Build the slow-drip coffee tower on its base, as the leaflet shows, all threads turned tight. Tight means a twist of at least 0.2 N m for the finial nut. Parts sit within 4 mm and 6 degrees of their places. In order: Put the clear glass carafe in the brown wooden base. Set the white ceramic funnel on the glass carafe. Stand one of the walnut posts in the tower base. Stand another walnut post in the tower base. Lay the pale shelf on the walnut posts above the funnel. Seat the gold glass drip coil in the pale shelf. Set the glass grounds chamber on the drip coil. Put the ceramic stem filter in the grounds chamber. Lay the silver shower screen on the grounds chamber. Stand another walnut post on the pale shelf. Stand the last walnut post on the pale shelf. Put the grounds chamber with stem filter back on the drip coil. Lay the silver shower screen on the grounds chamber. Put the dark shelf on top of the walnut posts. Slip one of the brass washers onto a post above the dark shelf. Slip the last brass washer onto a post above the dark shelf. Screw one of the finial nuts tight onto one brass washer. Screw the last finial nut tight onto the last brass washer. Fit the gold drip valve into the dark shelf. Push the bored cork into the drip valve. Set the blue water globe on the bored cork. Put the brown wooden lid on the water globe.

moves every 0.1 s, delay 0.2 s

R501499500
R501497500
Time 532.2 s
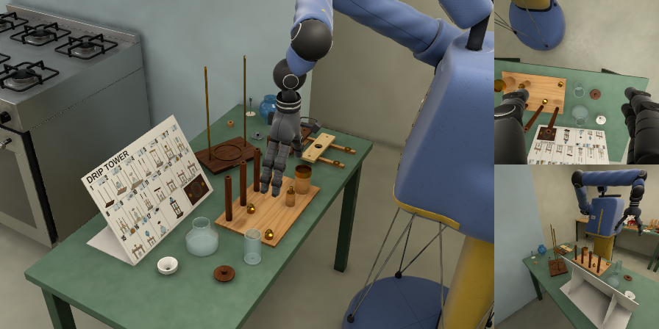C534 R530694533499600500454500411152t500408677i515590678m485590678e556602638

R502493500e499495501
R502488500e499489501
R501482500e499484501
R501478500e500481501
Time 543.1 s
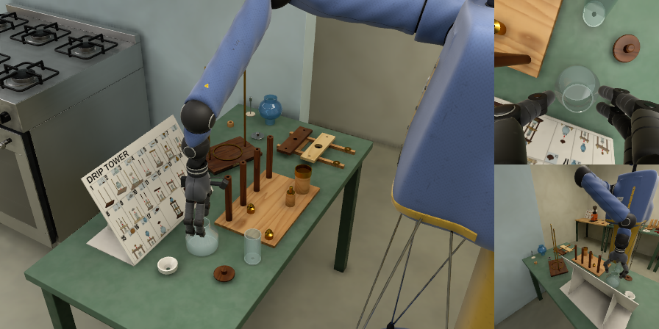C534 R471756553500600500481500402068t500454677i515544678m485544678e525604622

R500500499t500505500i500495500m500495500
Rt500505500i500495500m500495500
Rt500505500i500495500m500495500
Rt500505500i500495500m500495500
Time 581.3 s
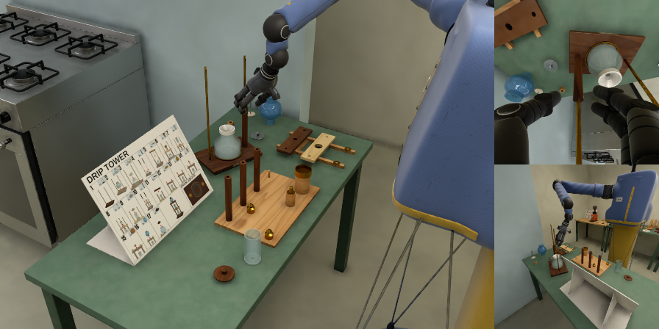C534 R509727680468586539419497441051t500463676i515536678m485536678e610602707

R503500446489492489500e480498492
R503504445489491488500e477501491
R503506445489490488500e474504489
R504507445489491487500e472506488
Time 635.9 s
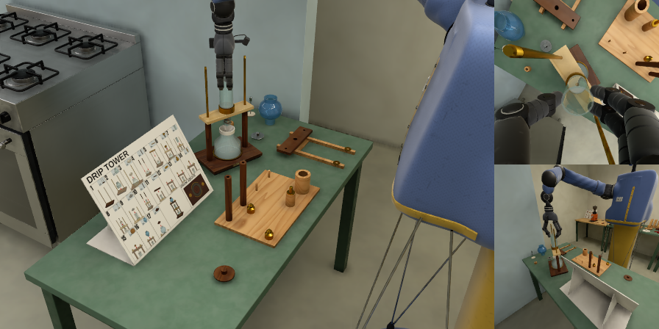C534 R487700675501600499499499400041t500468677i515531678m485530678e588580692

R501504499
R500504499
R500504498
R500504498
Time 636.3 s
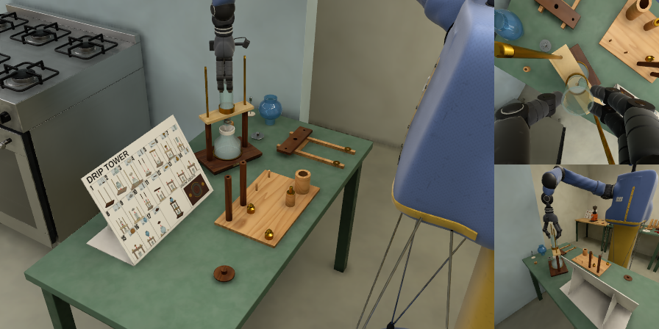C534 R487703675501600500499500400041t500468677i515531678m485530678e588581693

R501503498
R501498498
hold
hold
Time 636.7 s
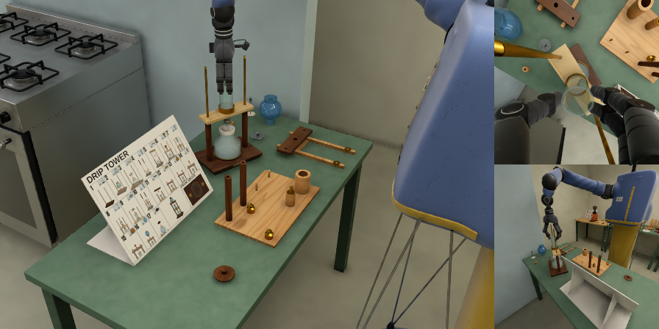C534 R487704675501600500499500400041t500468676i515532678m485530678e587582693

hold
hold
hold
Rt500507499i500494499m500495499
Rt500502500i500499500m500499500
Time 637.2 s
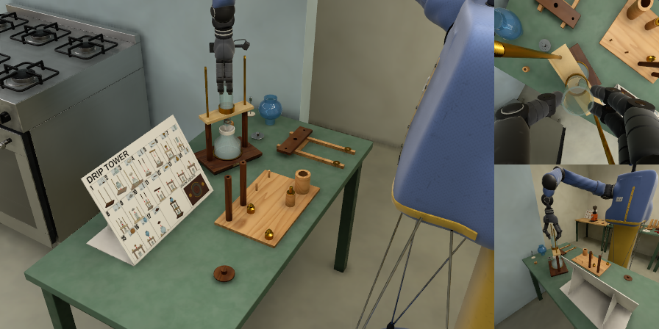C534 R487704675501600500499500400042t500467677i515532679m485531678e588582693

Rt500499500i500501500m500501500
Rt500498500i500503500m500503500
Rt500497500i500504500m500504500
Rt500495500i500506500m500506500
Rt500490500i500509500m500509500
Rt500492500
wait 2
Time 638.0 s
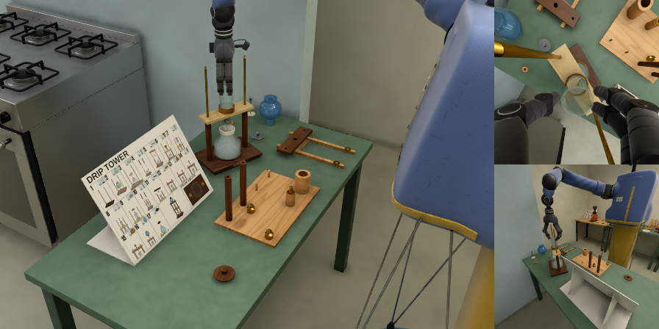C534 R487704675501600500499500400054t500461677i515538679m485537678e588582693

hold
Ri500500499m500501500
R500495499
R501486499
R501477500
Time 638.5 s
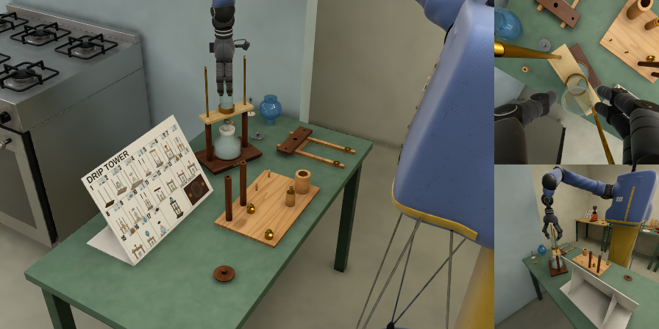C534 R487704675501600499499499400064t500456677i515543678m485542678e588582693

R502470503500501500500
R503469511500503500500
R506476527500506500500e509492502
R509489540500508500500e510499505
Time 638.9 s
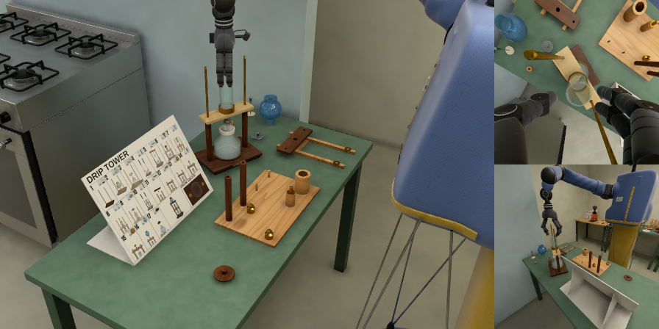C534 R487694676500600499498499400064t500456677i515543678m485542678e590579693

R510505546500509500500
R511518544501509500500
R512528541501510500500
R511532537501511500500
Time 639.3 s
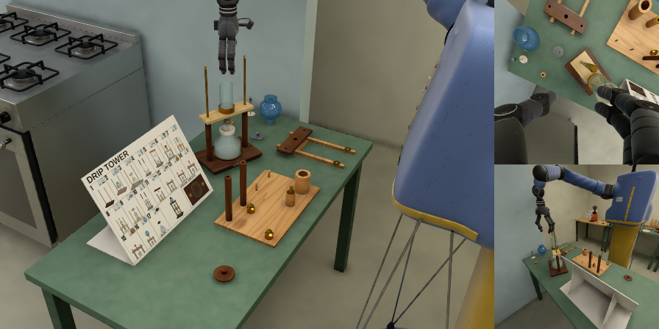C534 R490691691500600499488499401064t500456677i515543678m485542678e595577695

R512535535501512500500e502524508
R512535534501511500500
R512535534501511501500
R513536534501511501500
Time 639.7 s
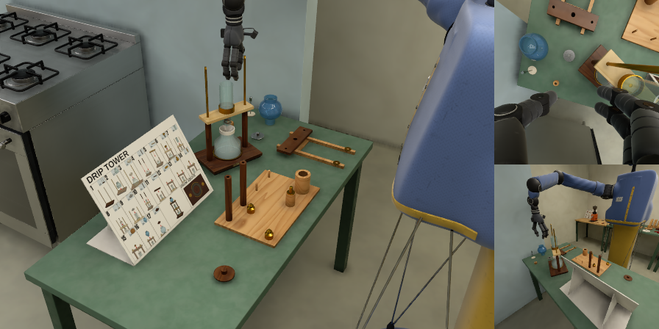C534 R495707710501600499471499404064t500456677i515543678m485542678e598587699

R513535535501510501500
R513534536501509501500
R514533536501508501500e499524503
R514531537501507500500
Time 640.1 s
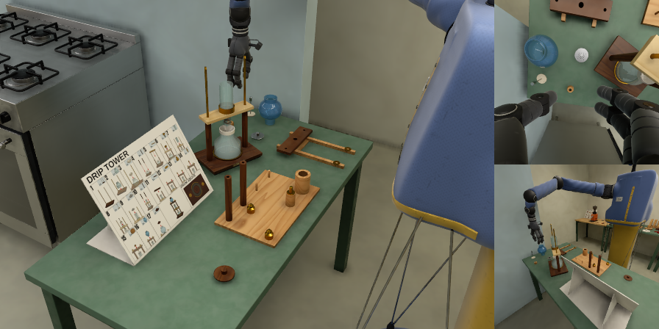C534 R499721724500600499458499409064t500456677i515543678m485542678e600597703

R513529537e495532501
R513530538501502501500e497537502
R514530538
R513526535
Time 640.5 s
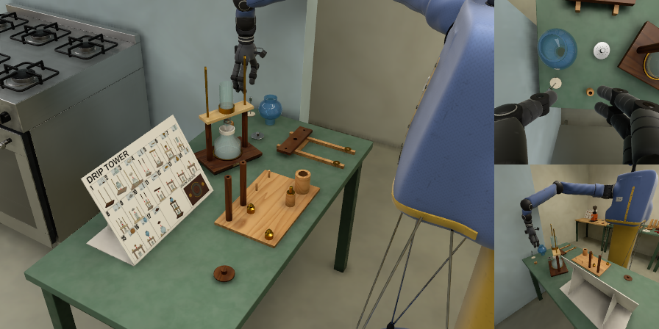C534 R505737742501600499449499414064t500456677i515543678m485542678e600607704

R510521526
R506514516
R503506506
hold
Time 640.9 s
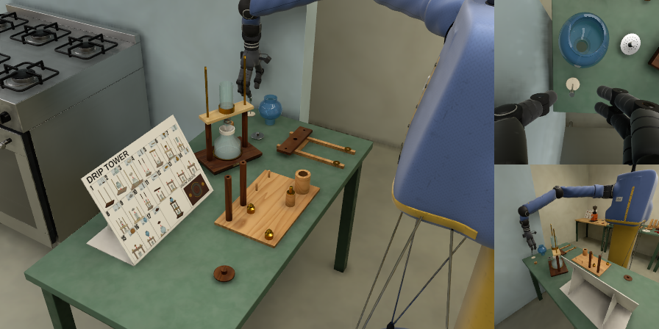C534 R510749756500600499449499414064t500456677i515543678m485542678e598618703

R501498499501500500500
hold
R501499499t500506500i500494500m500494500
R502503499t500512500i500488500m500488500
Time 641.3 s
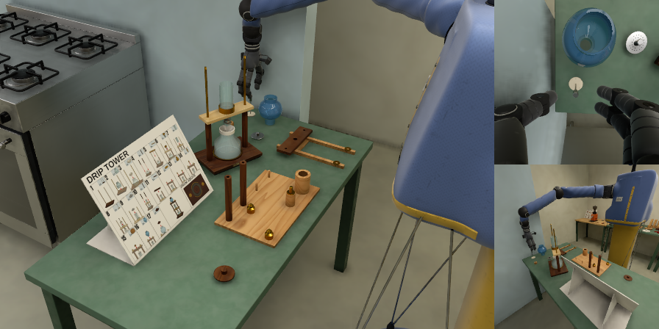C534 R510750758500600500449500414064t500456677i515543678m485542678e597620703

R502507500t500512500m500488500
R501510500500499500500t500513500i500488500m500488500
R500511500t500506500i500489500m500490500
R501511498t500506500i500496500m500495500
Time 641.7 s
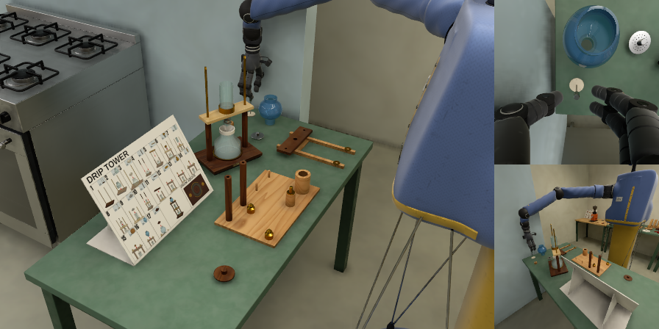C534 R511753758500600500449500414042t500467677i515532678m485532678e597621703

R501510498t500504500i500496500m500495500
R501507498t500504499i500499500m500499500
R500503498t500501500i500500501
Ri500498500m500499500
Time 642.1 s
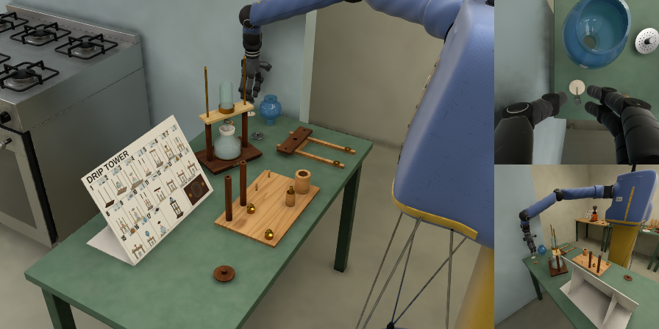C534 R511758758500600500449500414028t500475677i515525678m485524678e595625702

hold
hold
R501498499
hold
Rt500506500m500495500
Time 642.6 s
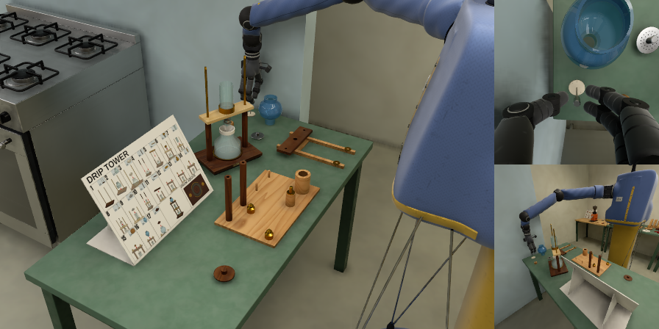C534 R511759758500600500449500414026t500475677i515523678m485523678e595626702

R501498498t500508499m500492498
hold
Rt500508498m500492497
Rt500508498m500493498
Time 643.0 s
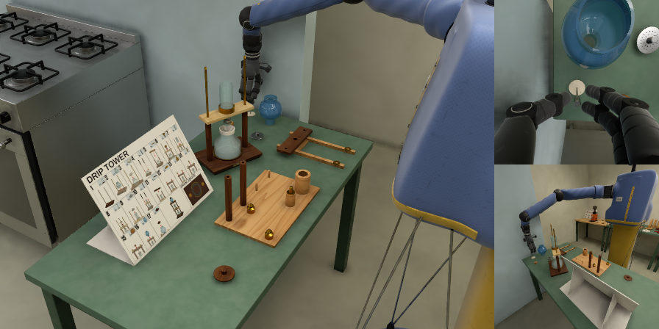C534 R511759758500600500449500414020t500479677i515523678m485520678e595626702

Rt500508498m500494498
Rt500507498m500494498
Rt500507498
Rt500507498
